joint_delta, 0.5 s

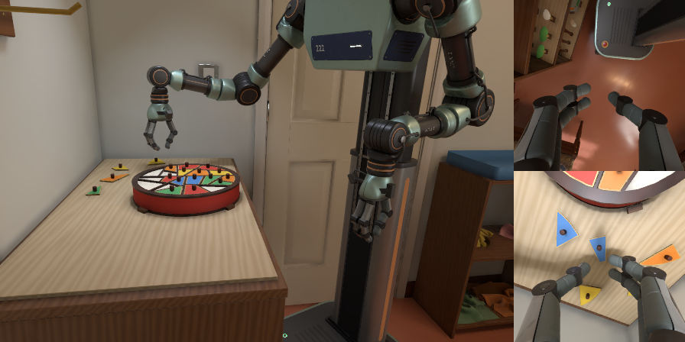R joints 18 34 82 32 -101 -16, 493 -455 114, 0 0 -100, 98 20 0, 25, tips 0 -22 146, 12 21 146, -12 21 146. L joints -45 -2 130 -1 -85 1, 178 231 19, 0 0 -100, -100 -4 0, 25, tips 0 21 145, 12 -20 147, -12 -20 147. Torso joints 849. Base. Camera 791 722 382, -49 -83 -29, -87 50 3

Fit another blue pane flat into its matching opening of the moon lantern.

R487468435465574443499t500500500i500500501m500500501 L500500499500501500499t500500500i500500500m500500500 B500500500
